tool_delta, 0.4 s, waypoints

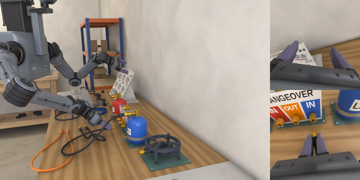R -166 472 1194, 70 66 26, 35 -1 -94, 15. L -80 201 1741, 78 43 46, 13 60 -79, 94. Base. Camera 1344, -1 21 98, 100 3 0

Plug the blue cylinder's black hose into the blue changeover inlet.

R503498504496503505485 L501500501500500500500
